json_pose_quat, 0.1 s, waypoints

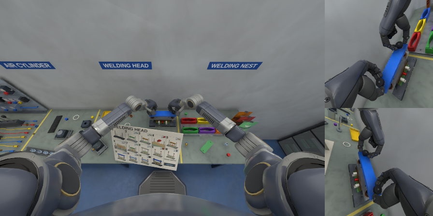R 534 -80 172, 0 0 -100, 72 69 0, 26, tips 16 27 124, 24 68 125, 6 69 124, -9 40 58, -22 40 53. L 535 75 172, 0 0 -100, -84 54 0, 26, tips 13 -26 124, 24 -67 125, 6 -67 125, -10 -41 59, -22 -40 53. Base. Head 0 54. Camera 107 1 821, 58 0 -81, 0 -100 0
{"right": {"position": [0.534, -0.080, 0.172], "rotation": [0.001, -0.391, -0.921, 0.000], "gripper": 0.026, "thumb": [0.016, 0.027, 0.124], "index": [0.024, 0.068, 0.125], "middle": [0.006, 0.069, 0.124], "ring": [-0.009, 0.040, 0.058], "little": [-0.022, 0.040, 0.053]}, "left": {"position": [0.535, 0.075, 0.172], "rotation": [0.001, 0.481, -0.876, -0.002], "gripper": 0.026, "thumb": [0.013, -0.026, 0.124], "index": [0.024, -0.067, 0.125], "middle": [0.006, -0.067, 0.125], "ring": [-0.010, -0.041, 0.059], "little": [-0.022, -0.040, 0.053]}, "base": [0.000, 0.000, 0.000], "head": [0.001, 0.950]}

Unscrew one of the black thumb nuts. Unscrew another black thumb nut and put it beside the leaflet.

{"right": {"rotation": [0.000, -0.678, -0.735, 0.001], "gripper": 0.027, "thumb": [0.015, 0.026, 0.124], "middle": [0.006, 0.067, 0.125], "ring": [-0.009, 0.040, 0.060], "little": [-0.022, 0.040, 0.054]}, "left": {"position": [0.536, 0.076, 0.172], "rotation": [0.000, 0.161, -0.987, -0.003], "gripper": 0.028, "middle": [0.006, -0.066, 0.124], "ring": [-0.010, -0.041, 0.061], "little": [-0.021, -0.040, 0.056]}, "head": [0.000, 0.940]}
